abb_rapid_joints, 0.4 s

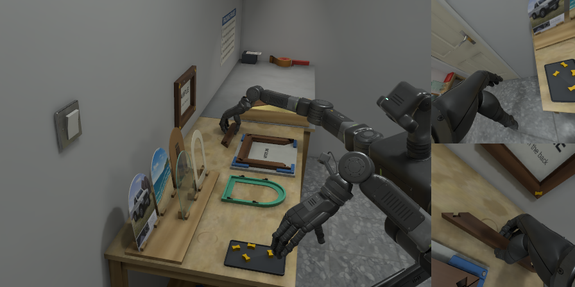R joints 91 91 -70 49 95 -59 -16, 405 -807 22, 0 0 -100, 88 -48 0, 30, tips 15 22 124, 21 67 126, 4 69 125, -13 66 122, -28 65 109. L joints 120 47 -73 103 -104 94 -127, 564 200 194, 0 0 -100, -100 0 0, 96, tips 15 12 123, 21 -106 124, 4 -106 125, -13 -107 122, -28 -104 102. Torso joints 128. Base. Camera 968 862 804, -26 -86 -43, -96 27 3
T_ROB_R: MoveAbsJ [91.3,91.3,-70.3,49.3,95.3,-59.0,-15.8], vmax, fine, tool0;
T_ROB_R: g_MoveTo 30.5;
T_ROB_R: Set_thumb [15.3,22.3,124.2];
T_ROB_R: Set_index [21.1,66.6,125.6];
T_ROB_R: Set_middle [4.0,69.0,125.4];
T_ROB_R: Set_ring [-13.0,65.9,122.2];
T_ROB_R: Set_little [-28.0,65.2,109.1];
T_ROB_L: MoveAbsJ [119.7,46.5,-72.8,102.6,-104.3,94.1,-126.6], vmax, fine, tool0;
T_ROB_L: g_MoveTo 96.0;
T_ROB_L: Set_thumb [15.1,12.0,123.1];
T_ROB_L: Set_index [21.1,-105.6,124.2];
T_ROB_L: Set_middle [4.0,-106.2,125.3];
T_ROB_L: Set_ring [-12.5,-106.9,121.5];
T_ROB_L: Set_little [-28.1,-104.4,102.2];
Set_torso [128.1];
Set_base [0.0,0.0,0.0];

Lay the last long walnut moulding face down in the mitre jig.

T_ROB_R: MoveAbsJ [92.9,93.8,-67.5,53.6,91.9,-62.8,-13.3], vmax, fine, tool0;
T_ROB_R: g_MoveTo 14.9;
T_ROB_R: Set_thumb [18.0,54.2,113.6];
T_ROB_R: Set_index [20.1,49.6,120.1];
T_ROB_R: Set_middle [3.9,59.1,121.4];
T_ROB_R: Set_ring [-11.9,59.9,120.3];
T_ROB_R: Set_little [-27.9,64.8,109.1];
T_ROB_L: MoveAbsJ [119.7,46.6,-72.8,102.7,-104.3,94.1,-126.6], vmax, fine, tool0;
Set_base [-0.1,0.0,0.0];
